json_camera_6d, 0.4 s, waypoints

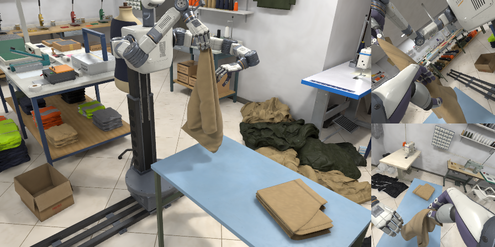R 103 -382 1458, 30 76 58, 50 40 -77, 0, tips 17 40 126, 23 53 126, 4 48 125, -13 47 122, -28 49 110. L 190 -233 1670, -44 85 28, 84 29 46, 50, tips 15 -14 125, 21 -80 125, 4 -80 125, -12 -80 122, -28 -82 109. Base. Camera 1725, 0 -89 -46
{"right": {"position": [0.103, -0.382, 1.458], "rotation": [0.812, -0.522, 0.261, 0.501, 0.396, -0.769], "gripper": 0.000, "thumb": [0.017, 0.040, 0.126], "index": [0.023, 0.053, 0.126], "middle": [0.004, 0.048, 0.125], "ring": [-0.013, 0.047, 0.122], "little": [-0.028, 0.049, 0.110]}, "left": {"position": [0.190, -0.233, 1.670], "rotation": [-0.311, -0.436, 0.844, 0.840, 0.289, 0.459], "gripper": 0.050, "thumb": [0.015, -0.014, 0.125], "index": [0.021, -0.080, 0.125], "middle": [0.004, -0.080, 0.125], "ring": [-0.012, -0.080, 0.122], "little": [-0.028, -0.082, 0.109]}, "base": [0.000, 0.000, 0.000]}

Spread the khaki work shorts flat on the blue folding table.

{"right": {"position": [0.103, -0.383, 1.458], "rotation": [0.812, -0.523, 0.260, 0.501, 0.397, -0.769], "gripper": 0.000, "thumb": [0.020, 0.080, 0.105], "index": [0.018, 0.029, 0.116], "middle": [0.005, 0.039, 0.120], "ring": [-0.013, 0.048, 0.122], "little": [-0.028, 0.049, 0.110]}, "left": {"position": [0.190, -0.233, 1.670], "rotation": [-0.311, -0.436, 0.845, 0.840, 0.289, 0.459], "gripper": 0.051, "thumb": [0.015, -0.014, 0.125], "index": [0.021, -0.080, 0.126], "middle": [0.004, -0.080, 0.125], "ring": [-0.013, -0.080, 0.122], "little": [-0.028, -0.082, 0.110]}, "base": [0.000, 0.000, 0.000]}
